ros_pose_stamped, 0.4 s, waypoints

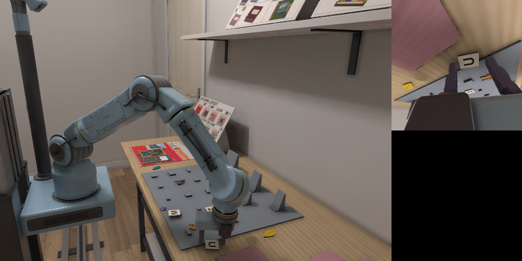R 434 -435 27, 0 17 -99, -93 37 6, 49. Base. Camera 114 -1023 541, 37 89 -28, 93 -38 0
pose: {position: {x: 0.4338, y: -0.4354, z: 0.0270}, orientation: {x: -0.559, y: 0.825, z: 0.070, w: 0.046}}
gripper: {position: 0.0494}
base: {forward: 0.0000, left: 0.0000, turn_left: 0.000}

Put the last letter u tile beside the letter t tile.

pose: {position: {x: 0.4337, y: -0.4323, z: 0.0137}, orientation: {x: -0.557, y: 0.826, z: 0.074, w: 0.047}}
base: {forward: 0.0000, left: 0.0001, turn_left: 0.000}
